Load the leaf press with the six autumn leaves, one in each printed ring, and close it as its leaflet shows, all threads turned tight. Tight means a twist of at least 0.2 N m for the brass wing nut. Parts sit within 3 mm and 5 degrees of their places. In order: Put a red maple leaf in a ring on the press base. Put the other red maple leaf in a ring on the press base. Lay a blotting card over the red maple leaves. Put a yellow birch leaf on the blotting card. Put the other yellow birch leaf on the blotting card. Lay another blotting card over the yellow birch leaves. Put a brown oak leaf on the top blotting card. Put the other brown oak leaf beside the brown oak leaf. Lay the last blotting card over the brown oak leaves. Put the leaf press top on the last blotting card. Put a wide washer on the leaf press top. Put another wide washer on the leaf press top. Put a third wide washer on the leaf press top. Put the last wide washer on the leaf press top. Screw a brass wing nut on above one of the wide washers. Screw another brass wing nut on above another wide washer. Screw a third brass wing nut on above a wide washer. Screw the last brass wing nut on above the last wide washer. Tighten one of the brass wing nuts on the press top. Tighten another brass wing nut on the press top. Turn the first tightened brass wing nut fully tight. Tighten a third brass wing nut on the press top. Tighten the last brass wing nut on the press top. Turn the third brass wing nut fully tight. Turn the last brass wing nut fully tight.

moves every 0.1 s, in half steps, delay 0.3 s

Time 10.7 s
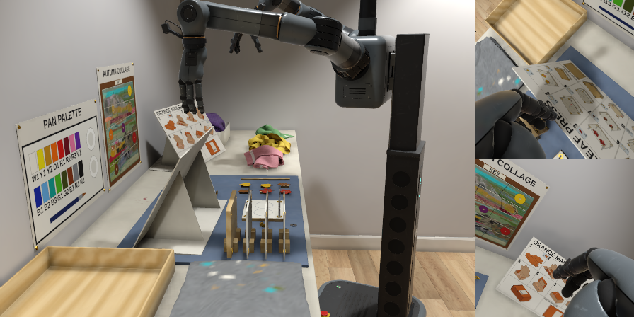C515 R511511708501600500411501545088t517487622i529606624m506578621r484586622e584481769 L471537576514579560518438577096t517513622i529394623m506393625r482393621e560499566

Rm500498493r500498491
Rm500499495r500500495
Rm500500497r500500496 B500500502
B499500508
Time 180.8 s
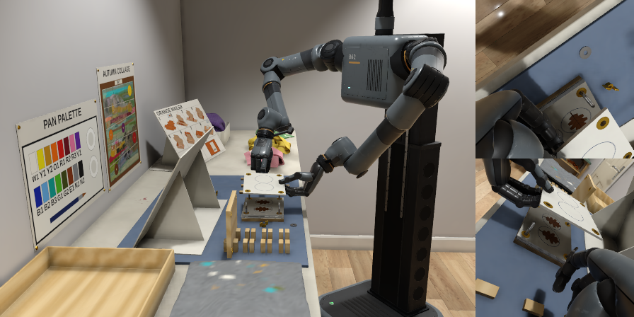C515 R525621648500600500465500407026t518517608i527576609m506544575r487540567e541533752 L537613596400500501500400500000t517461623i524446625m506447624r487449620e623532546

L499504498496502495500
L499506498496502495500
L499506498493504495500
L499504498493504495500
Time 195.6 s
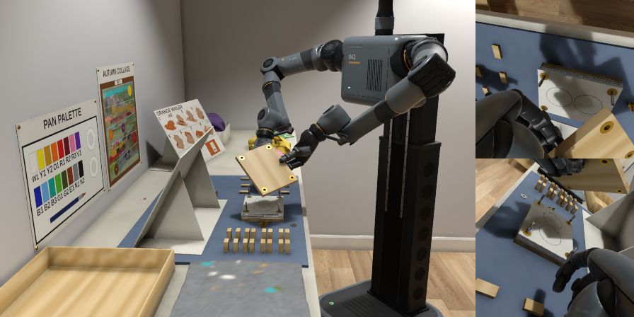C515 R525622648500600500465500407026t518517608i527576609m506544575r487540567e541533752 L537596596411515456511415448006t517464623i524442625m506442625r486443620e626525544

L502528496464536504500
L502530496463534503500
L500532494463534503500
L500536494466530503500
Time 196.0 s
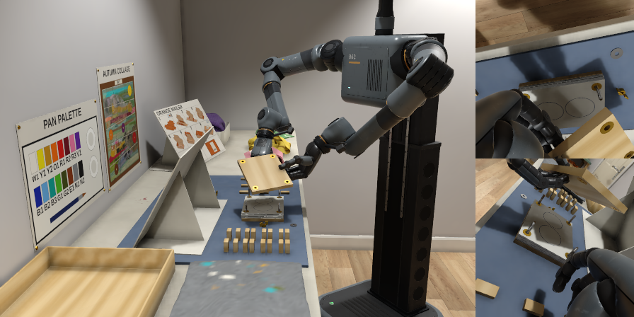C515 R525622648500600500465500407026t518517608i527576609m506544575r487540567e541533752 L537601596403505476503406467006t517464623i524442625m506442625r486443620e625525544

L500542497473518502500
L500542500480506501500
L501528502489500499500
hold
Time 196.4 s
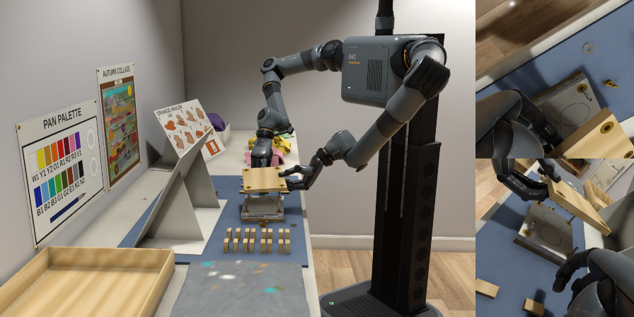C515 R525621648500600500465500407026t518517608i527576609m506544575r487540567e541533752 L537610596400500499500400495006t517464623i524442625m506442625r487443620e622528545

L500500500500500500500
L500498500
hold
hold
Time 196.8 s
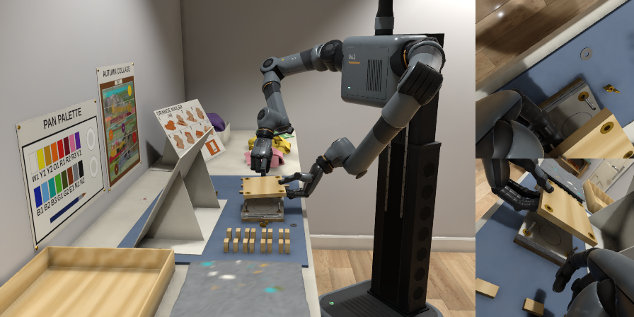C515 R525622648500600500465500407026t518517608i527576609m506544575r487540567e541533752 L537614596400500500500400500006t517464623i524442625m506442625r487443620e620530547

L502502499498502501500
L500504497497506500500
L499506496497508500500
L499506496497508500500
L500508497496506498500
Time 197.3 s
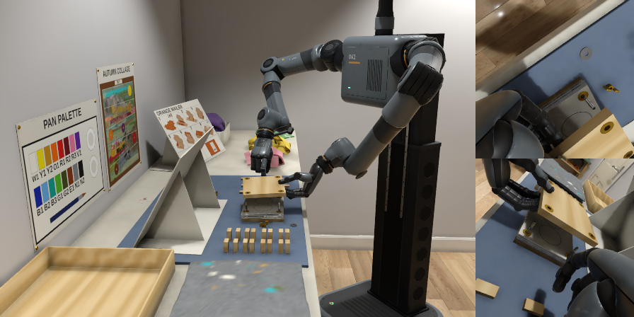C515 R525622648500600500465500407026t518517608i527576609m506544575r487540567e541533752 L537614596400500500500400500006t517464623i524442625m506443625r487443620e620530547

L500506497496506498500
L499508498497506500500
L500512497497504500500
L500514500500502500500
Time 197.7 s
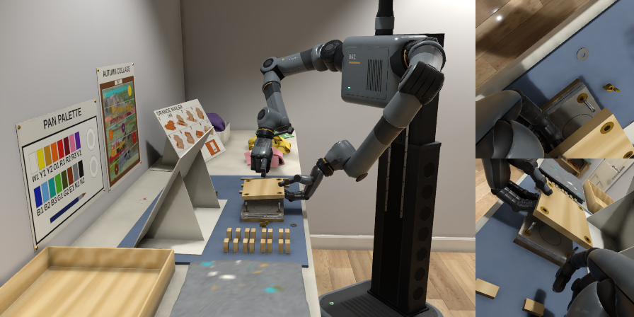C515 R525621648500600500465500407026t518517608i527576609m506544575r487540567e541533752 L537616595400501506499400503006t517464623i524442625m506442625r487443620e620530546

L500514500
L500512500500500500500
L501510502499500498500
L501504502500500497500
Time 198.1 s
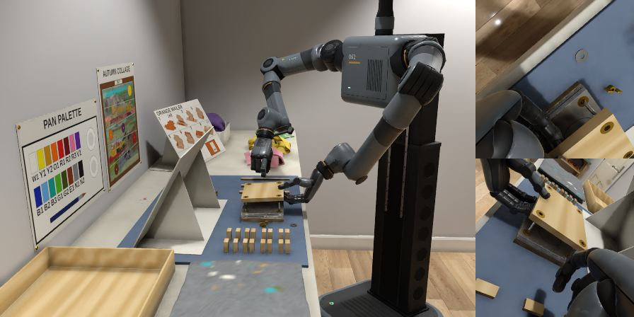C515 R525621648500600500465500407026t518517608i527576609m506544575r487540567e541533752 L537619595400502509498400504006t517464623i524442625m506443625r487443620e620531547

L500500500500500497500
L500498500500500497500
L500498500499500496500
hold
